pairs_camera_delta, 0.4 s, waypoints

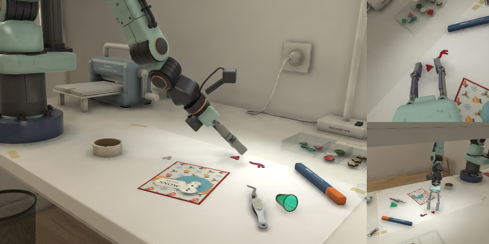R 103 43 714, 68 65 34, 23 26 -94, 30. Camera 250, 4 -97 -25

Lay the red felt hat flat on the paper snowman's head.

position x=-3 y=+16 z=+3 rotation rx=+0.0 ry=+1.0 rz=+0.3 grip=-7
